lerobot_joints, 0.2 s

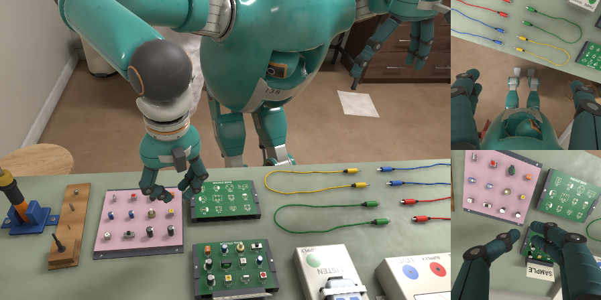R joints -47 121 77 87 -69 88 103, 482 -434 136, -3 4 -100, -10 99 5, 14, tips 0 -17 145, 12 14 146, -12 14 146. L joints 150 46 -82 89 -56 98 -12, 439 -2 297, 0 0 -100, 0 -100 0, 126, tips 0 75 145, 12 -74 147, -12 -74 147. Torso joints 362. Camera 815 -505 547, -67 32 -68, 37 93 7
{"right_j1.pos": -47.0, "right_j2.pos": 121.3, "right_j3.pos": 76.6, "right_j4.pos": 87.0, "right_j5.pos": -69.0, "right_j6.pos": 88.1, "right_j7.pos": 103.1, "right_grip.pos": 11, "right_thumb_x.pos": 0.0, "right_thumb_y.pos": -16.8, "right_thumb_z.pos": 145.3, "right_index_x.pos": 11.5, "right_index_y.pos": 14.4, "right_index_z.pos": 146.0, "right_middle_x.pos": -11.5, "right_middle_y.pos": 14.4, "right_middle_z.pos": 146.0, "left_j1.pos": 149.9, "left_j2.pos": 45.9, "left_j3.pos": -81.9, "left_j4.pos": 89.2, "left_j5.pos": -56.2, "left_j6.pos": 97.5, "left_j7.pos": -12.3, "left_grip.pos": 100, "left_thumb_x.pos": 0.0, "left_thumb_y.pos": 75.1, "left_thumb_z.pos": 145.4, "left_index_x.pos": 11.5, "left_index_y.pos": -74.0, "left_index_z.pos": 146.6, "left_middle_x.pos": -11.5, "left_middle_y.pos": -74.0, "left_middle_z.pos": 146.6, "t1.pos": 362.4}

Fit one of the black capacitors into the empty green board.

{"right_j1.pos": -48.9, "right_j2.pos": 122.8, "right_j3.pos": 75.1, "right_j4.pos": 85.2, "right_j5.pos": -68.6, "right_j6.pos": 84.7, "right_j7.pos": 100.7, "right_grip.pos": 13, "right_thumb_x.pos": 0.0, "right_thumb_y.pos": -17.1, "right_thumb_z.pos": 145.8, "right_index_x.pos": 11.5, "right_index_y.pos": 15.9, "right_index_z.pos": 146.3, "right_middle_x.pos": -11.5, "right_middle_y.pos": 15.9, "right_middle_z.pos": 146.3, "left_j1.pos": 149.9, "left_j2.pos": 45.9, "left_j3.pos": -81.9, "left_j4.pos": 89.2, "left_j5.pos": -56.2, "left_j6.pos": 97.5, "left_j7.pos": -12.3, "left_grip.pos": 100, "left_thumb_x.pos": 0.0, "left_thumb_y.pos": 75.1, "left_thumb_z.pos": 145.4, "left_index_x.pos": 11.5, "left_index_y.pos": -74.0, "left_index_z.pos": 146.6, "left_middle_x.pos": -11.5, "left_middle_y.pos": -74.0, "left_middle_z.pos": 146.6, "t1.pos": 362.4}
